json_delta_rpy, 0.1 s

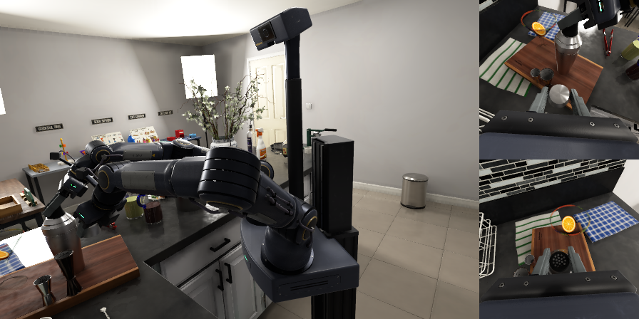R 767 13 1170, 68 30 -67, 41 -91 0, 35. L 606 127 1145, 59 -39 -71, -55 -84 0, 43. Base. Camera 267 813 1466, -12 -96 -25, -99 14 -8

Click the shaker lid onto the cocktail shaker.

{"right": {"position": {"x": 0.5, "y": 0.3, "z": -2.0}, "rotation": {"roll": -0.4, "pitch": 1.1, "yaw": 0.0}, "grip": 0.01}, "left": {"grip": 0.31}}
